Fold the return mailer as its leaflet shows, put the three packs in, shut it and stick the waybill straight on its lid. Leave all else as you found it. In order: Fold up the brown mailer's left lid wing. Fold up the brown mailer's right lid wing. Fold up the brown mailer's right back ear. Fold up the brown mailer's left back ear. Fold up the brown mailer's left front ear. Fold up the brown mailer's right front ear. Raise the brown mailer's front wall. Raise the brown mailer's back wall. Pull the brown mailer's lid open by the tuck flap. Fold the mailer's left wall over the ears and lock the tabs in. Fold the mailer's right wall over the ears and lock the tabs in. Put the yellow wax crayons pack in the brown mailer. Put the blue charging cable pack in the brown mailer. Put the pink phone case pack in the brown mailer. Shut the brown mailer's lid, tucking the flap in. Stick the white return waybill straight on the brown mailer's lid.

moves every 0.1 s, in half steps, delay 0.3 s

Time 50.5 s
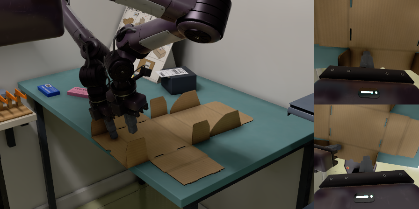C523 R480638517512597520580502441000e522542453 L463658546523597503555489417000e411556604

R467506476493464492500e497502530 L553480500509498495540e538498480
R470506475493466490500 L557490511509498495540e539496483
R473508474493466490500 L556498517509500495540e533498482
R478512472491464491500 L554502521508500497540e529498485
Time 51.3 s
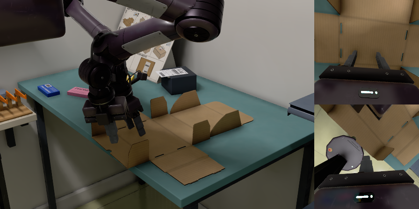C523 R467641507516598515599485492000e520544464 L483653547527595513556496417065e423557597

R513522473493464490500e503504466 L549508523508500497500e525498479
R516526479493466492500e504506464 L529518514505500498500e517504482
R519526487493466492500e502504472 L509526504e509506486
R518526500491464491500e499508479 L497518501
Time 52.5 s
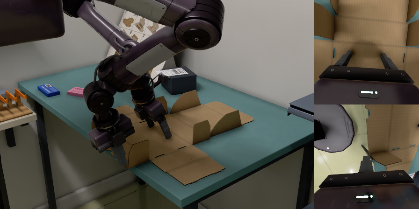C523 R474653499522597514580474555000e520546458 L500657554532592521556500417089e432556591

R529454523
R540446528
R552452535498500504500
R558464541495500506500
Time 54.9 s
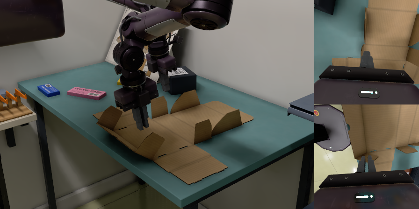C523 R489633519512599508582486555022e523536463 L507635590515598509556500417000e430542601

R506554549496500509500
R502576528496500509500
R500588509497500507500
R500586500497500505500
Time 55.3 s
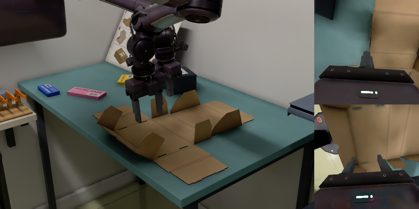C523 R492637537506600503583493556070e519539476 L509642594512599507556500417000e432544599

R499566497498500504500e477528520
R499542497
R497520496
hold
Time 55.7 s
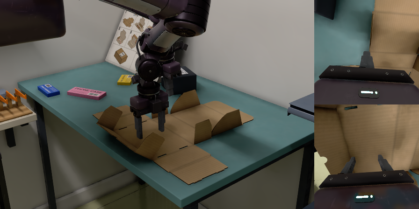C523 R492656539500600500583500556070e513548481 L509642594512599508556500417000e432544599

hold
hold
R497516496 L496528498500496500500
R497520496 L491546496502494501500e508518482
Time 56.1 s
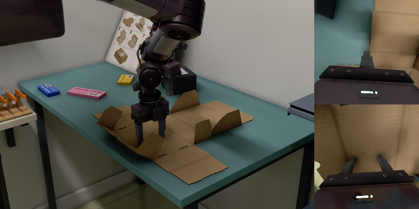C523 R492658540500600500583500556069e512548481 L509641594512599508556500417000e433544599

L480518486509496491500e478506514
L474474479514500480500
L460458472516500475500
L449458463520500472500
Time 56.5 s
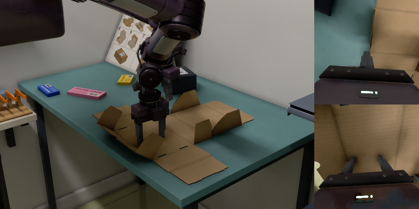C523 R492658540500600500583500556069e512548481 L508647593512599510558501418000e431546599

L440470454522502473500
L432490448519502474500
L433506449519502474500e462498515
L440518454519502474500e494486508
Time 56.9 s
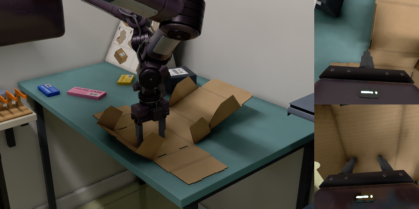C523 R492658540500600500583500556069e512548481 L500637587534591525559500419000e415544609

L454528465518500475500e535480496
L468534478518500475500
L484530492516500479500
L496522505
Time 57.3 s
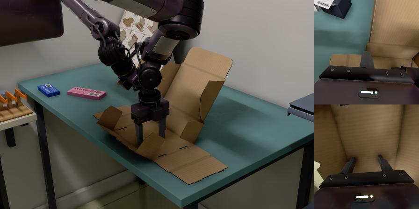C523 R492658540500600500583500556069e512548481 L488637577553576538558500419000e414541611

L501512507501502498500
hold
hold
hold
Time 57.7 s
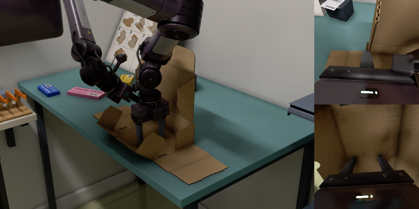C523 R492658540500600500583500556069e512548481 L484640574562565545559500419000e425539606

R495514496 L502510505
R495502496500500500481 L498512504
R494462493 L496514503
R495414491 L499514502
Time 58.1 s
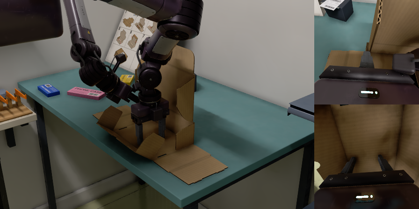C523 R492658540500600500583500556069e512548481 L484640574562565544558500418000e426538606

R501388494500498500500 L500508500
R499388493e527442489
R503390495e524432496
R506390496e522416501
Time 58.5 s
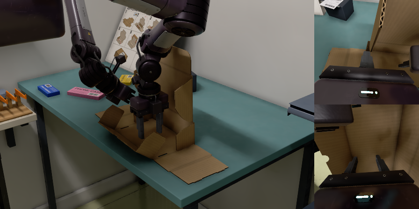C523 R492646539500600500583500556050e517541477 L483641575562565544558500419000e426539606

R508390497e517404501
R510390498e511392505
R512390499e502384501
R512392499500498500500e494384495
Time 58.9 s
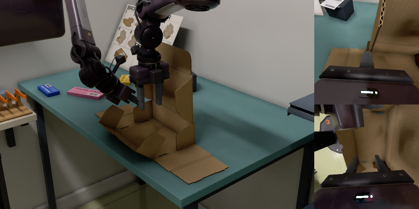C523 R493622538500600500582500557050e522523476 L483641575562564544558500419000e427538606

R515392501e485388489
R521396503e480404486
R534406516e475420493
R550424530e476442504
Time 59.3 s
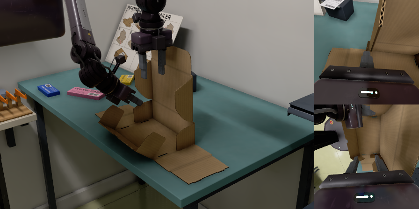C523 R496597538500600500582500558050e521497475 L483641575562565544558500419000e427538606

R566470544
R570512548
R545520530
R514508509
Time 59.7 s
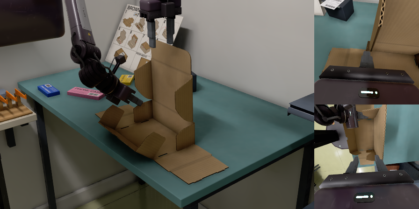C523 R505578543500600500582500558050e517485475 L483641575562564545558500419000e427539606

R499500497501498498500
hold
hold
hold
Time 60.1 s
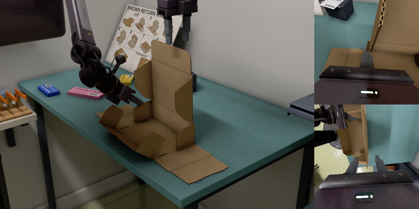C523 R513581549500600500582500558050e516487478 L483641575562565544558500419000e427538606

hold
R499502497
R499502497
hold
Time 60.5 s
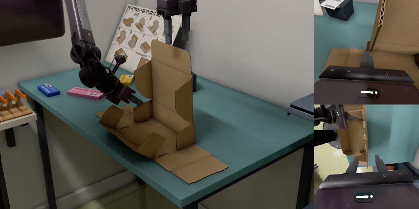C523 R513581549500600500581500558050e516487478 L483641575562564544558500419000e427538606

hold
R502542496500502500480 L498510499
R504578495500504500460
R504558497500504500460
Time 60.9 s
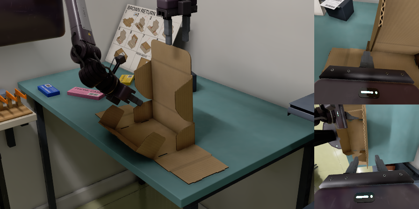C523 R513582549500600500581500558050e516487478 L483641575562564545558500419000e427538606

R501518498500502500460
R498500499500500500460
R498498499500500500468
hold
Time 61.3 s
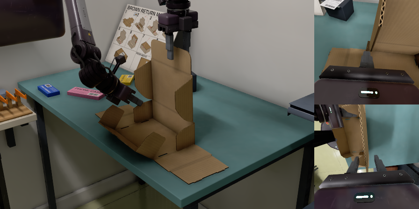C523 R514593548500600500583500556032e518494480 L483641575562564545558500419000e427539606

hold
hold
R505500503
R535504523504500497500e491500520
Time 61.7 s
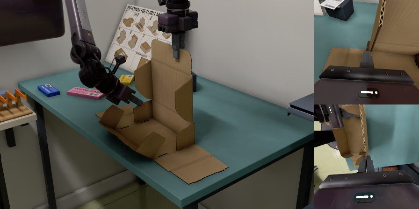C523 R514593548500600499583500556002e518494480 L483641575562564545558500419000e427539606

R567512545504500495500
R579528553505500494500
R581544553506500492500
R575562548507500490500
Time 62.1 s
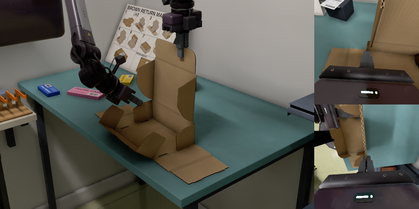C523 R521593553501600500582499557002e516494485 L483641575562564545558500419000e427539606

R564574543507500490500
R553586534506500492500
R541596526506500492500e477596540 L498510499
R527602517506500492500e473604529
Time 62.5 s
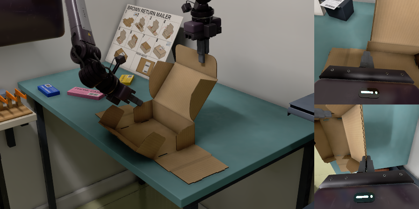C523 R537605564506600504582493556002e512505496 L483641575562564544558500419000e427539606

R514606507505500494500e467602524
R500610496505500494500
R490602489504500495500
R488562488502500496500
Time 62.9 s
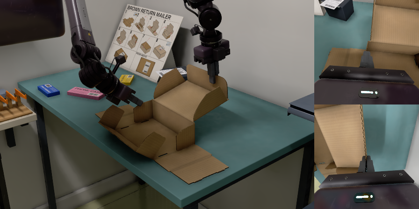C523 R544626569512599508582486556002e506525502 L483641575562564545558500419000e427539606

R493522492
R498504495500500500500
R499496497500500500538
R504466500
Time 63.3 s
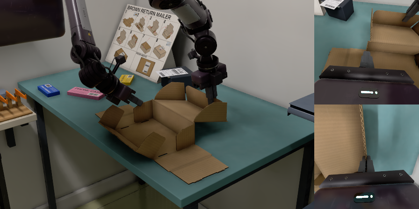C523 R543640568515598510581482556002e503535503 L483641575562564545558500419000e427539606

R507432503500500500500
R501410498
R489402490
R479402484498500504500
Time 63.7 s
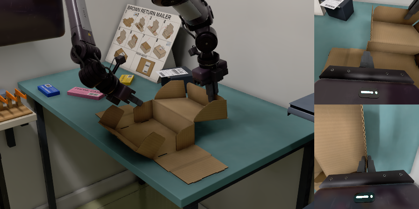C523 R544633569515598510581483555021e506530501 L483641575562564544558500419000e427539606

R472406480495500506526e521434479
R474406481496500503500
R475410477502500496500
R459450456504500495500
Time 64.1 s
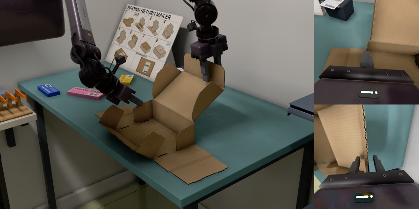C523 R540611566512599508582485556054e514514494 L483641575562564545558500419000e427539606

R438500435504500495500
R431530426503500495500e526502439
R431540426503500495500e520506448
R433544427503500495500
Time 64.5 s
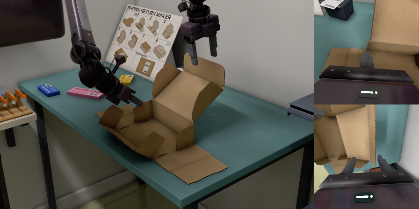C523 R531600557516598511581480555066e520505481 L483641575562564544558500419000e427539606

R434544425503500495500
R437542422504500495500
R438540420504500495500e510520465
R440540421503500495500e506520474
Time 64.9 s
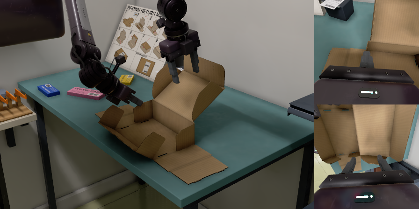C523 R518608543521597513580476555066e524507472 L483641575562564545558500419000e427539606

R439542423503500495500e505526480
R440548425504500495500e500534482
R445554428504500495500e500546482
R461570446503500495500e498574475
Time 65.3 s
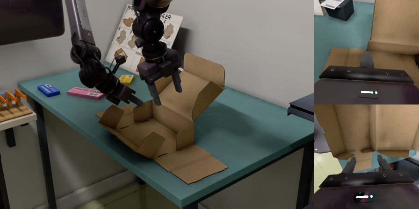C523 R504617525525596516579470554066e526512464 L483641575562564545558500419000e427538605

R476580467503500495500e493582472
R488552483e493550481
R495516496 L498510499
R499500502
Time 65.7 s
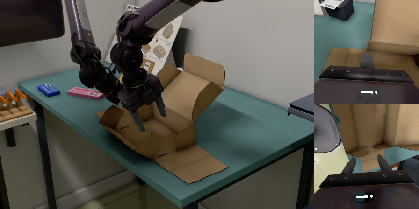C523 R494631512528594519578466553066e526523459 L483641575562564545558500419000e427539606

hold
hold
hold
hold
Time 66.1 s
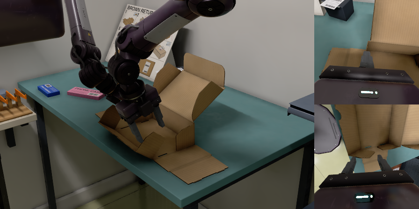C523 R493636511529594520577465553066e525530457 L483641575562564545558500419000e427539606

R497498501
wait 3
R515500511497500505500 L498512499
R528500524493500510500 L500512500
R537500529489500515500
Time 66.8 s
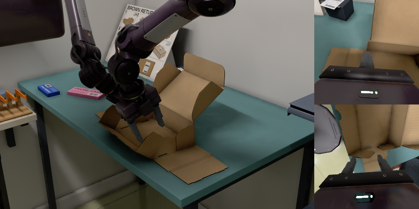C523 R493636511529594519577465553066e525530457 L483641574562564545558500419000e427539606

R541502530486500520500
R543510531485500522500
R543516531485500522500
R541522526485500522500e495502533
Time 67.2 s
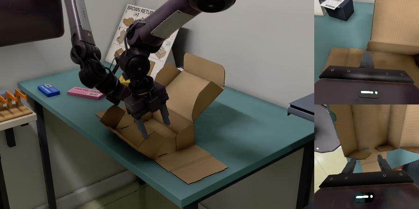C523 R499636515520597513580476555066e526527458 L483641574562564545558500419000e426539606

R534526522487500518500 L500512500
R520526514493500510500
R505526503
R497520496 L500512500
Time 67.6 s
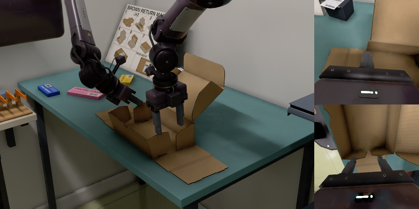C523 R508639522503600502583497556066e525527464 L483641575562564545558500419000e426539606

hold
hold
L483488517492502512540
L465466537487502523540
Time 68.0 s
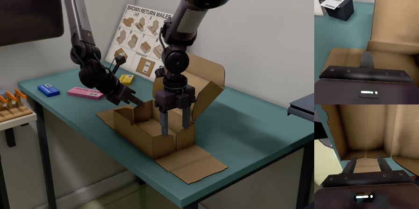C523 R511641523500600500583500556065e524528466 L483641574562564545558500419000e427539605

L454468560485500522540
L444488573485500522540
L442502577485500522540
L444510577485500522527
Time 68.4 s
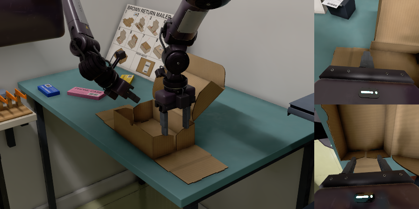C523 R511641524500600500583500556065e525528465 L479637580555573540558501418003e408535615

L446514578485500522500
L445518576487500523500
L446530572487500523500e472482502
L453542566485500522500e496494500
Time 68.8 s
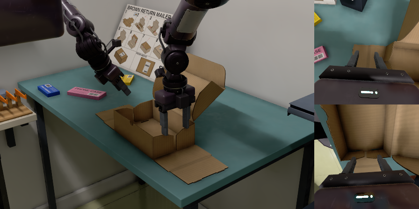C523 R511641524501600500583499556065e525528465 L466638597542585531557501418052e388529619

L472564545485500522500e533510500
L489580519488502521500
L500566504494500513500
L501540498
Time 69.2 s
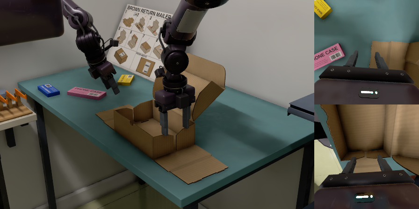C523 R511641524501600500583499556065e525528465 L455646613527594521557502418052e387528619

L499516497500500500500
hold
hold
L503504493
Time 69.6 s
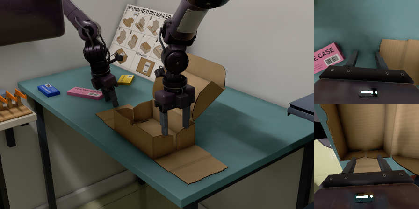C523 R511641524501600500583499556066e525528465 L454658615520597517557503418052e393533618

L506504487
L507502486
L508500484
L507492486
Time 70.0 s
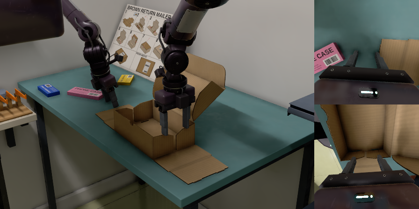C523 R511641524501600500583499556065e524528465 L454658614520597517557503418051e393533618

L507480490
L509458486
L515444478e497474505
L524442467
